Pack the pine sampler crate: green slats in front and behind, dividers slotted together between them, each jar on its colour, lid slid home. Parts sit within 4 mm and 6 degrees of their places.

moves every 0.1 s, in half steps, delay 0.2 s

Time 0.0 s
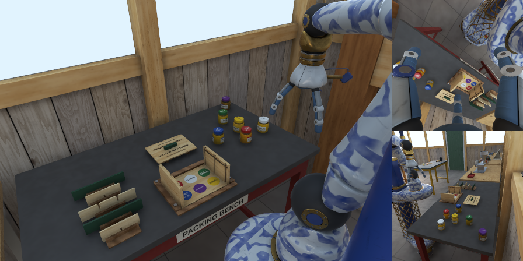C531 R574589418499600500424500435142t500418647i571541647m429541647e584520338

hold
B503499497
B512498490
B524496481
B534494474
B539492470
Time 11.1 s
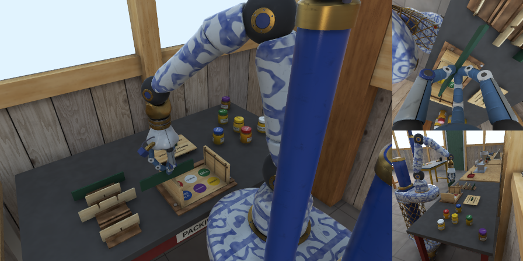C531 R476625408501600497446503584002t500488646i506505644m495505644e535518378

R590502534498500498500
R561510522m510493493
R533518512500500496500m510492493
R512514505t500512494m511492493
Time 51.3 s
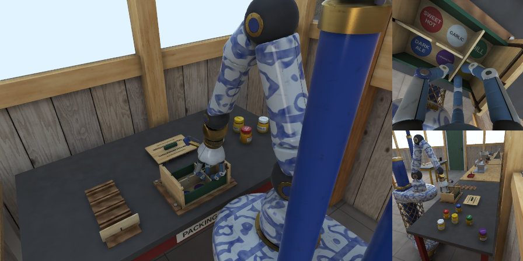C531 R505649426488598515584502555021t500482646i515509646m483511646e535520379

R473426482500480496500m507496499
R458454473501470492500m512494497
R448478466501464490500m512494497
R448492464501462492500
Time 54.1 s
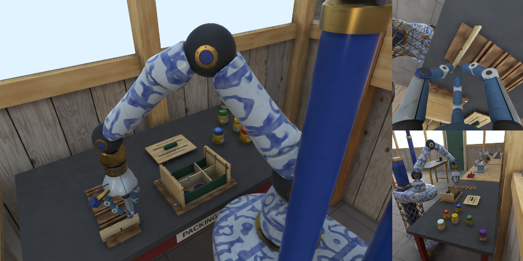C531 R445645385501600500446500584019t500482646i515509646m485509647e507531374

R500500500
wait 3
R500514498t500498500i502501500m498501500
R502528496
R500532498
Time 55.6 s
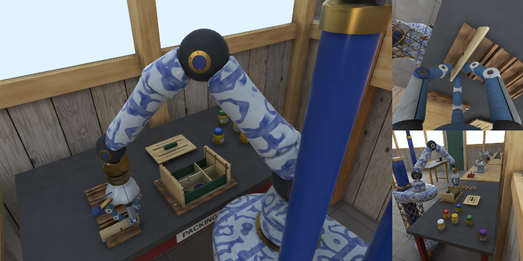C531 R445651384500600500446500584023t500480646i517510647m483510647e504533375

Rt500504500i496497500m504498500
Rt500504500i496497500m504498500
Rt500504500i496497500m504498500
R500500500t500504500i495498500m505497500
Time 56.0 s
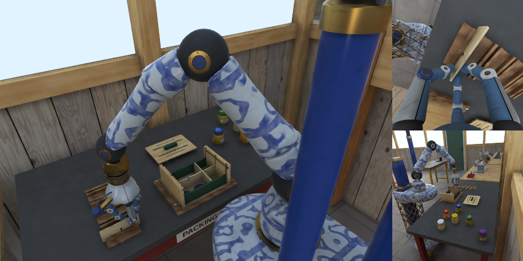C531 R445651384500600500446500584014t500485646i513507647m487508647e503533375

Rt500505500i495498500m505497500
Rt500499500i500500499m505497500
R500498500i501500499m505496499
R500484500t500506497i493495496m506495496
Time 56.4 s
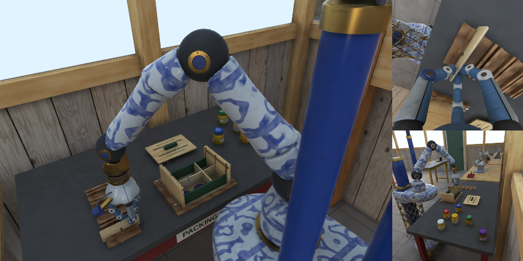C531 R445651384500600500446500584006t500489647i509506647m491506647e503533375

R500466500t500517492i482489489m515490489
R500458500t500525486i473484480m523486480
R500460500t500525485i473484478m525484478
R500476500t500523485m526484477
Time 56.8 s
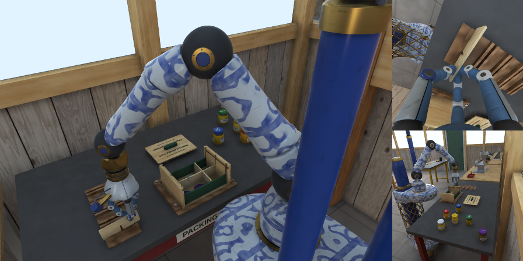C531 R445647384500600500446500584001t500489646i506504645m494504646e505532374

R500490500i475484479
hold
Rt500522486
R502496500
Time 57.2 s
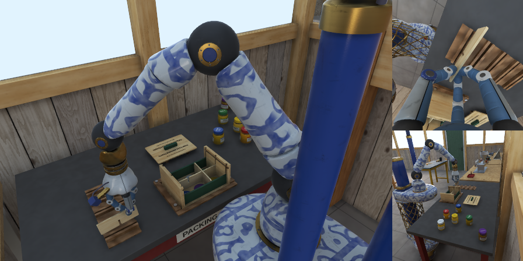C531 R445643384500600500446500584000t500490646i505504645m495504646e508530374

R502478502500498500500
R504458504500494500500
R511438515500484500500
R520432527500474498500
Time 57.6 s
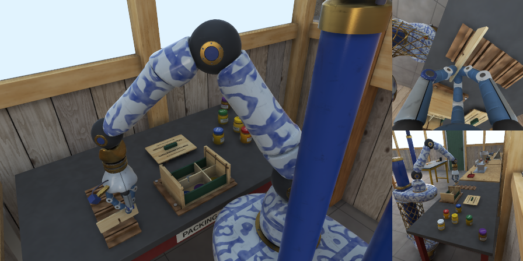C531 R445640384500600500445500583000t500490646i505504645m495504646e509529374

R528444536498468498500
R530464538498464498500
R529480540498462498500
R530488538498462498500
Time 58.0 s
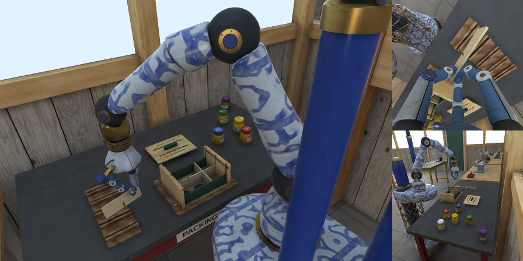C531 R449628390500600499430500571000t500490646i505504645m495504646e517525374

R530494538498464500500
R530498538500464500500
R529500540500462498500
R530500538498462498500
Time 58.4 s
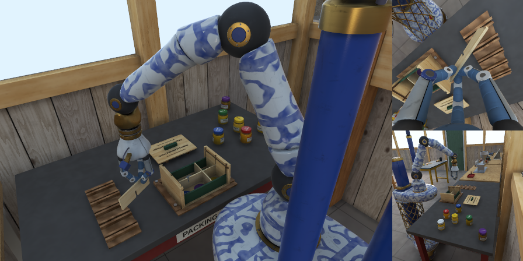C531 R456625398501600498413501550000t500490646i505504645m495504646e522523377

R530500538498464500500
R530498538498464500500
R530498538498462498500
R530500538498462498500
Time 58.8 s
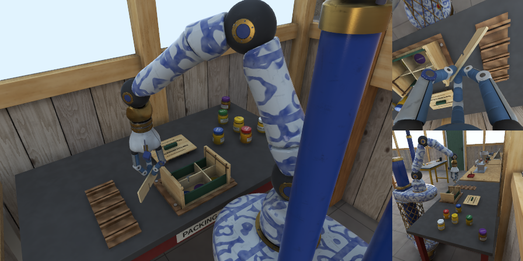C531 R462625406502600498403502525000t500490646i505504645m495504646e525522379

R530500538498464500500
R530500538498464500500
R530500538498462500500
R530500538498462500500
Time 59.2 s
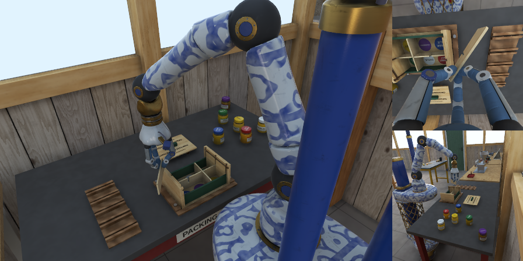C531 R468625414503600497400503498000t500490646i505504645m495504646e528522382

R530498538500464500500
R530500538500464500500
R530500538498462500500
R528504538496462500500
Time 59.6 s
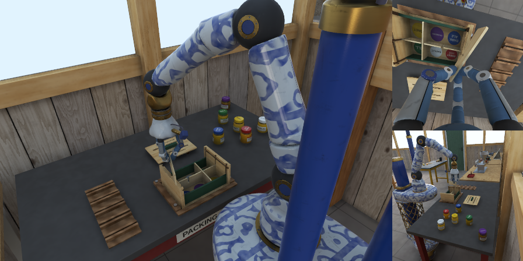C531 R475625422504600497404503471000t500490646i505504645m495504646e530522384

R526520534498466500500
R522536530498472500500
R515544517500484500500
R506544506500494500500
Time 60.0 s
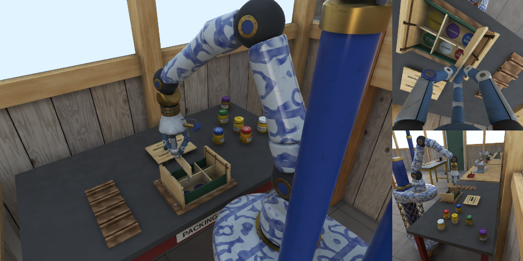C531 R480628429505600496415502448000t500490646i505504645m495504646e532523388

R502536500e481510509
R500528500
R500516500
hold
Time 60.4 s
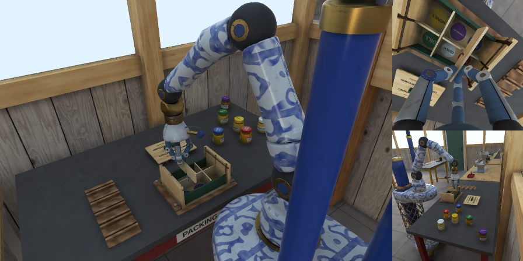C531 R482637431505600495417501444000t500490646i505504645m495504646e529525392

hold
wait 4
R502504498
R504508498498500498500
R504512498
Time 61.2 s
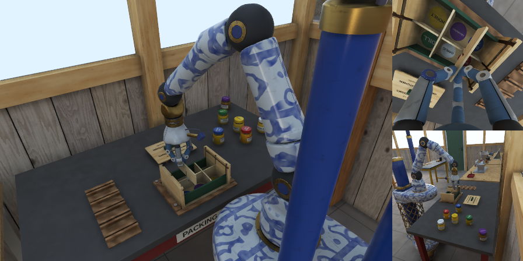C531 R482638431505600496417502444000t500490646i505504645m495504646e528526392

R502514500
R502518498
R502522498
R500526500
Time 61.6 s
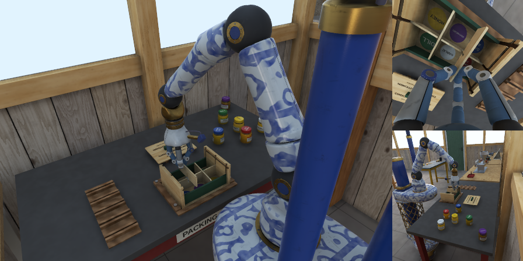C531 R482640431506600495417502444000t500490646i505504645m495504646e527526393

R500528500
R500528500
R500526500
R500522500
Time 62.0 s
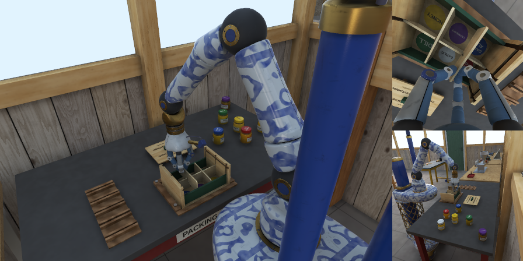C531 R483646430506600495417502444000t500490646i505504645m495504646e525528396

R500516500
R502508500
hold
R500500500
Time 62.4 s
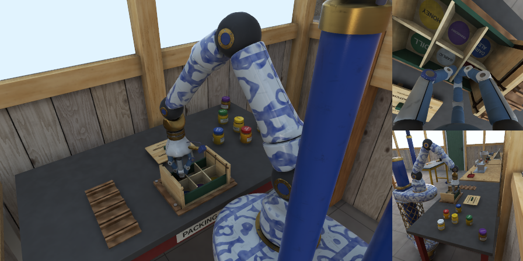C531 R482650431506600495417502444000t500490646i505504645m495504646e523530398

hold
hold
hold
R500500500t500512494i486491491m514491490
R500502500t500501500i499500500m501500500
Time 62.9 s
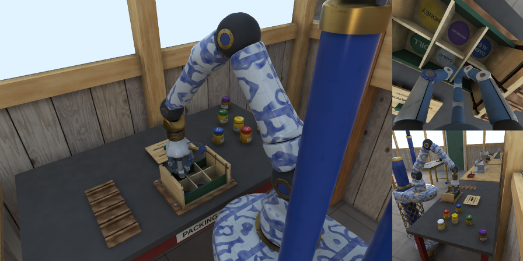C531 R483651431506600495417502444000t500490646i505504645m495504646e523530398

Rt500499500i501500500m499500500
Rt500499500i501501500m499500500
Rt500498499i501500499m499500499
Rt500498499i502501499m498501499
Rt500493499i506503500m492504499
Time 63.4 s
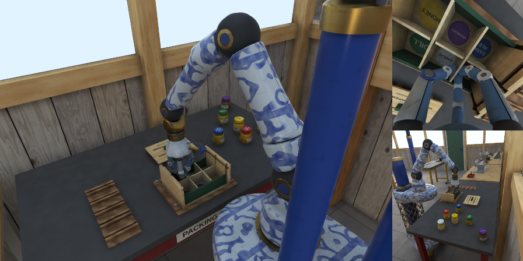C531 R482651431506600495417502444004t500488647i507506646m493506647e523530398

R500498500t500493500i507503501m491504500
R500484500t500496500i506502501m489505501
R500468500t500500501i504501501m490504502
R500456500m496502501
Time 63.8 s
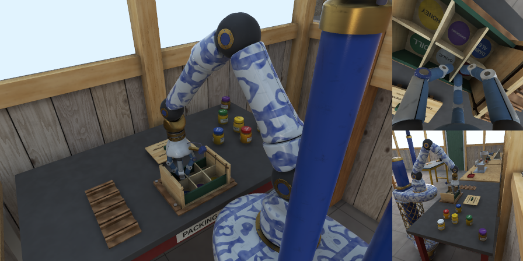C531 R483651430506600495417502444016t500481646i512508646m488508645e523530398

R500448500m501499500
R500436500m503498500
R500430500
R500440500
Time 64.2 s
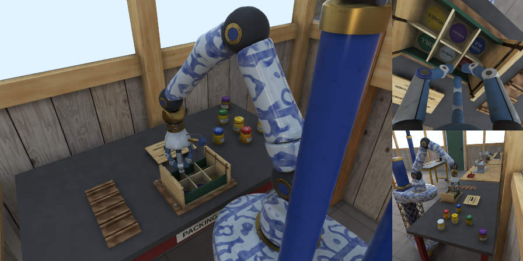C531 R483641430506600495417502444021t500482647i515509646m482510646e526527394

R500456502
R500476502
hold
hold
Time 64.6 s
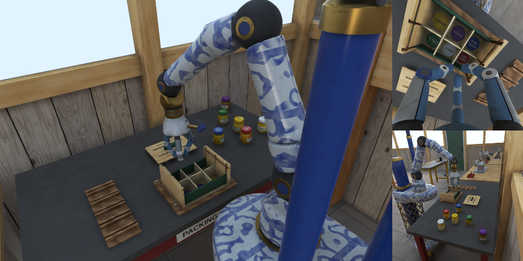C531 R483629431506600495417502444020t500482647i515509646m484509646e531524389

hold
B501496500
B503485500
B506470500
B509456500
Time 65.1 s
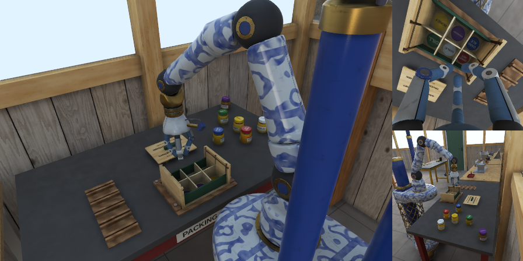C531 R483629431506600495417502444020t500482647i515509646m484509646e531523389

B511448501
B512445501
B511447501
B509454500
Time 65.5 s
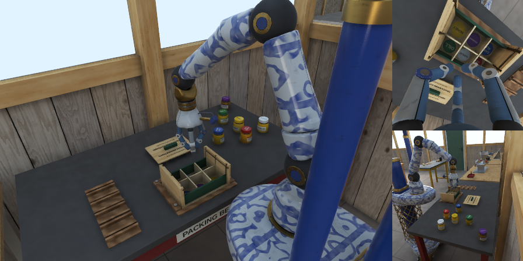C531 R495629442506600495417502444020t500482647i515509646m484509646e543523401

B507467500
B504483500
hold
hold
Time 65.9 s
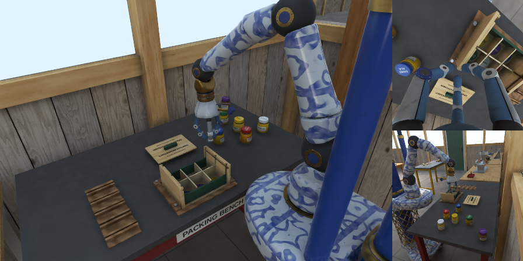C531 R509629456506600495417502444020t500482647i515509646m484509646e557523415

hold
hold
hold
hold
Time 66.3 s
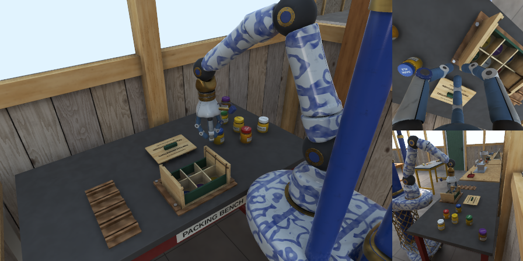C531 R509629457506600495417502444020t500482647i515509646m484509646e558523416

hold
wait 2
R505502518502506500500t500495499i505503500m496503500
R509504543502514498500t500489499i510506500m491506500
R515508569504524496500t500484500i514508500m486508500
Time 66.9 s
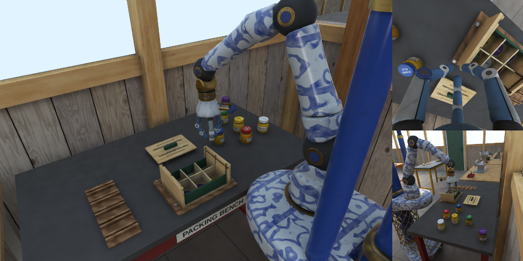C531 R509629457506600495417502444020t500482647i515509646m484509646e558523416

R520510586506530496500i512506500
R522510596508534497500i508504500
R523510600508536497500m497502500
R523512602510536497500
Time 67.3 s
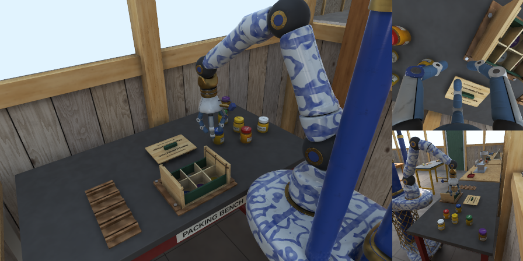C531 R512631470507600496410505457047t500468647i527516646m473516646e556526421

R521512602510534499500
R521512600510534499500
R523512600510536499500
R523510600510536499500
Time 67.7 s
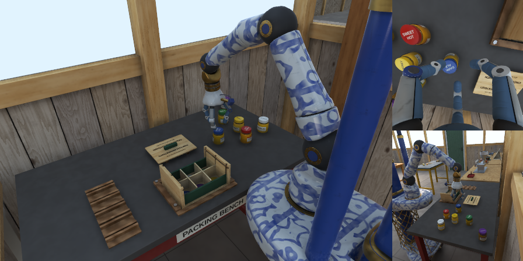C531 R517633491509600500402509481054t500465647i530517646m470517647e552533432

R523510602510536499500
R521512602510534499500
R521512600510534499500
R522510598512534501500
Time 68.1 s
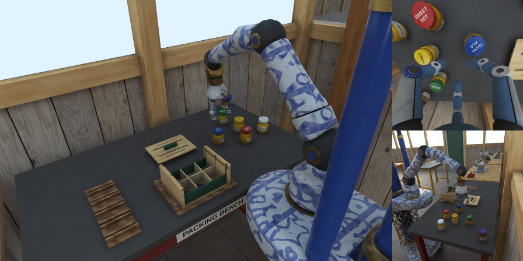C531 R522635512511599503401510508054t500465647i530517646m470517647e550542443

R520510594512532501500
R517508575510526501500
R511508553506518500500
R506502526504510500500
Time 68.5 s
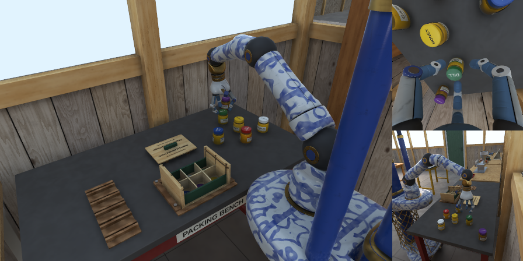C531 R527637532512599507406510532054t500465647i530517646m470517647e548557454

hold
hold
hold
hold
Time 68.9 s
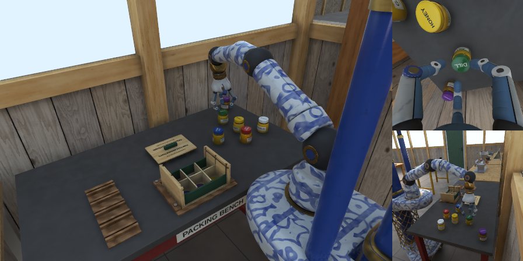C531 R529638539513599508409509541054t500465647i530517646m470517647e548564458

R496516500
R492532499
R494538500
R498532500
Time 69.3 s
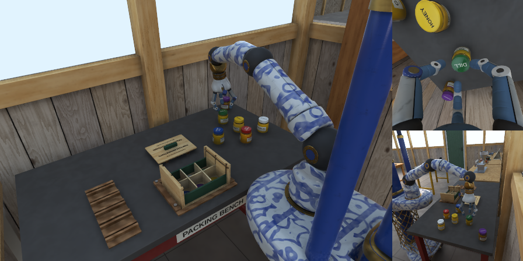C531 R529639539513599509409508540054t500465647i530517646m470517647e548564458

R500518500
hold
R500500500
hold
